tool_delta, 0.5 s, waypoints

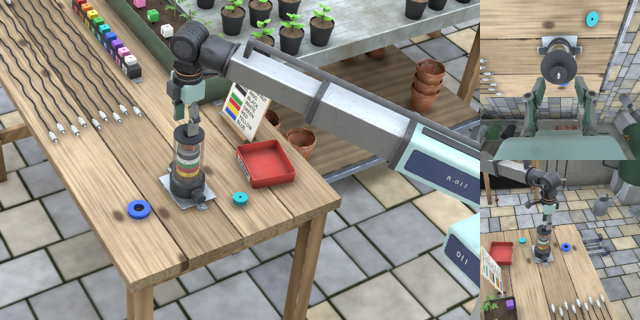R -41 1196 1462, -1 100 0, 55 1 -84, 54. Base. Camera 1421, 5 67 75, 100 -7 0

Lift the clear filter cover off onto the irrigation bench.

R511498521499501506460
